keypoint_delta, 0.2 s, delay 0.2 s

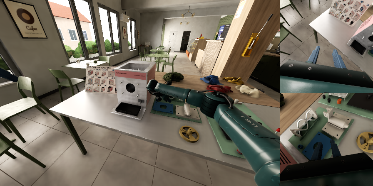R 206 386 566, 63 70 34, 47 0 -88, 28. L -471 118 303, -13 77 63, 98 0 20, 43. Base. Camera 531, 0 50 86, 100 0 0

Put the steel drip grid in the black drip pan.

R564494525527500463504500454 L500500500 B500500500
